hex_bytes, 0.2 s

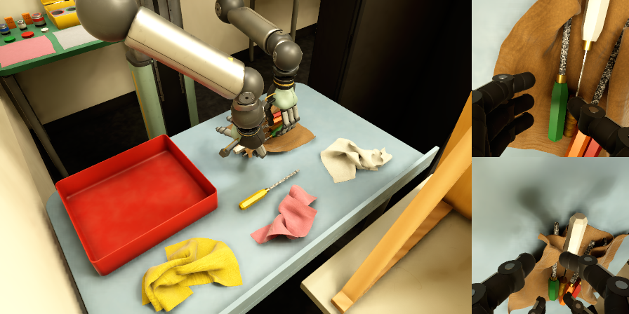R 29 648 693, 4 89 45, -72 -29 63, 22, tips 0 -24 145, 23 103 129, 0 16 146, -23 103 129. L 121 656 800, -4 100 -4, -69 0 72, 32, tips 0 26 144, 23 -23 146, 0 -23 146, -23 -23 146. Base. Camera 714, -1 70 71, 100 2 0

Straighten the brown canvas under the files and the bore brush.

7E27F681679B7DF7DBF0E8008737D98007D98268007527C38007DA81D8128048157FD814800B5480082F80E8007D88048007E48088007DE808800800800
